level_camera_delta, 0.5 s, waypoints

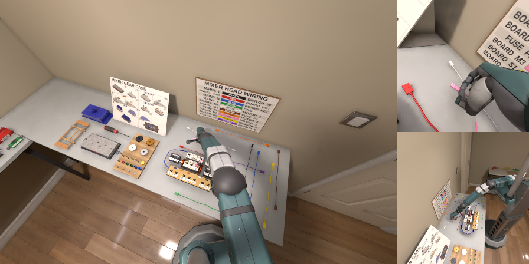R -5 893 502, -17 98 1, 6 0 100, 0, tips 18 39 107, 20 51 108, 7 44 64. Base. Head 82 58. Camera 930, 0 85 53, 100 0 0

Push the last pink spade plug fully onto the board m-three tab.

R507462501500501500500t502517490i503486490m500500499
